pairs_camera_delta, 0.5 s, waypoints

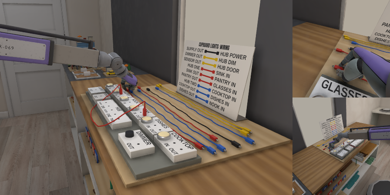R -107 -47 1304, -25 71 66, 93 -1 37, 0, tips 15 39 122, 16 61 122, 7 34 82, -8 29 71, -17 31 62. Base. Camera 1212, -1 -95 -30

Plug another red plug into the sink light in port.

position x=+7 y=-68 z=-62 rotation rx=-7.6 ry=+0.5 rz=-3.7 thumb thumb_x=+0 thumb_y=+8 thumb_z=-3 index index_x=+0 index_y=-4 index_z=-1 middle middle_x=+0 middle_y=-2 middle_z=-7 ring ring_x=+0 ring_y=-1 ring_z=-6 little little_x=+1 little_y=+0 little_z=-4 | base forward=+0 left=+0 turn_left=+0.0
